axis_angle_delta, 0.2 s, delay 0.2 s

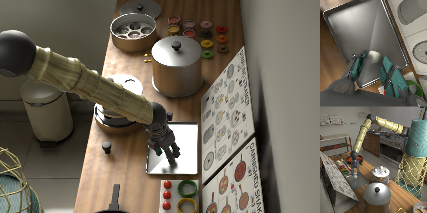R 851 -461 49, 20 14 -97, 54 -84 -1, 45. Camera 621 -1546 1348, 14 70 -70, 97 -24 -5

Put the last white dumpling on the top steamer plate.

position: 0.0 0.1 -1.8; rotation: 0.11 -0.34 0.93 0.2
